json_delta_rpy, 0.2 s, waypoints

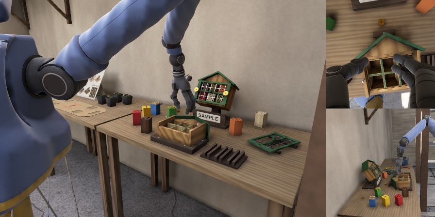R 454 -653 158, 15 -13 -98, -70 -72 -1, 58, tips 0 -41 177, 15 39 178, -15 39 178. Base. Camera -648 -688 480, 95 12 -28, 13 -99 -1

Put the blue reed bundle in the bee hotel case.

{"arm": {"position": {"x": 31.8, "y": 19.5, "z": -0.9}, "rotation": {"roll": -1.5, "pitch": -6.8, "yaw": -5.9}, "grip": 0.39, "thumb": {"thumb_x": 0.0, "thumb_y": -0.6, "thumb_z": -0.1}, "index": {"index_x": 0.0, "index_y": 0.4, "index_z": -0.1}, "middle": {"middle_x": 0.0, "middle_y": 0.8, "middle_z": -0.1}}}
